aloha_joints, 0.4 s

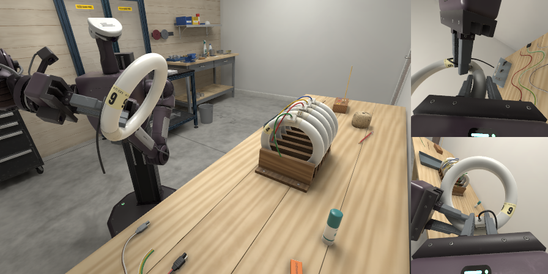R joints 107 3 -78 41 -44 45 -150, 642 179 332, 6 95 -30, 72 17 67, 21. L joints 31 -8 -21 120 52 -46 74, 626 183 277, 98 18 6, 13 -39 -91, 31. Torso joints 579. Camera 1056 348 467, -89 6 -45, 9 100 -5
[0.534, -0.141, -0.370, 2.089, 0.901, -0.803, 1.300, 0.28, 1.872, 0.049, -1.357, 0.717, -0.774, 0.780, -2.624, 0.19, 0.579]

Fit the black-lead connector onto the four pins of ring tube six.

[0.527, -0.137, -0.373, 2.100, 0.892, -0.777, 1.311, 0.00, 1.867, 0.047, -1.360, 0.706, -0.785, 0.765, -2.617, 0.00, 0.579]
